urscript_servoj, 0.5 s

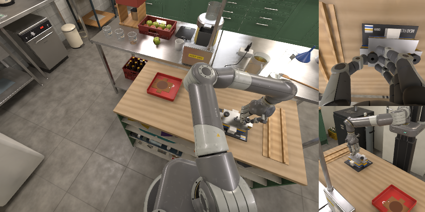R joints -25 79 -79 105 54 91 173, 541 -241 967, 0 -1 -100, 13 99 0, 28, tips 0 -24 176, 30 19 178, 0 27 179, -30 20 178. Torso joints 873. Base. Camera 8 175 1729, 53 14 -83, 26 -97 0
servoj([-0.4419, 1.3709, -1.3822, 1.8338, 0.9505, 1.5921, 3.0116])
rq_move(208)
set_thumb([0.000, -0.024, 0.176])
set_index([0.030, 0.019, 0.178])
set_middle([0.000, 0.027, 0.179])
set_ring([-0.030, 0.020, 0.178])
set_torso([0.873])
set_base([0.000, 0.000, 0.0000])

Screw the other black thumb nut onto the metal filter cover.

servoj([-0.4506, 1.4095, -1.4109, 1.8335, 0.9630, 1.6411, 2.9624])
rq_move(199)
set_thumb([0.000, -0.028, 0.176])
set_index([0.030, 0.022, 0.178])
set_middle([0.000, 0.030, 0.179])
set_ring([-0.030, 0.023, 0.178])
set_torso([0.874])
set_base([0.000, 0.000, -0.0001])
